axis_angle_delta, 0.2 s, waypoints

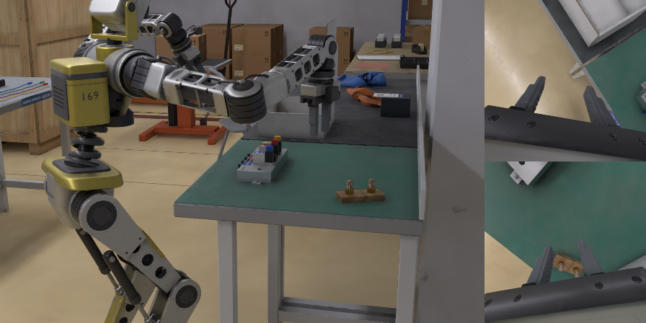R 414 -436 954, 0 0 -100, 96 29 0, 40. L 409 199 1006, 50 0 -87, 0 -100 0, 64. Base. Camera -628 -1756 1340, 50 82 -27, 85 -52 -1

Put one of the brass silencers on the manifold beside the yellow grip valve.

right position: 0.0 0.0 0.0
left position: 0.0 0.0 0.0; rotation: -0.32 -0.92 -0.23 0.1
base: 2.2 -0.1 -5.9
